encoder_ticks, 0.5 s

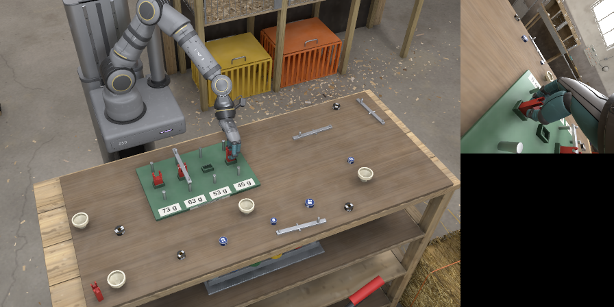R joints -91 29 -51 112 -27 29 67, 428 258 63, 5 -16 -99, 100 0 5, 9, tips 13 28 104, 20 50 106, 6 50 105. Torso joints 532. Base. Camera 1422 -141 1160, -65 26 -72, 38 93 -1
1008,2375,1470,3326,1740,2381,2816,9,13,28,104,20,50,106,6,50,105,532,0,0,2048

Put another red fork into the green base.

1014,2396,1476,3330,1745,2361,2826,0,15,42,99,19,43,103,5,45,102,532,0,0,2048
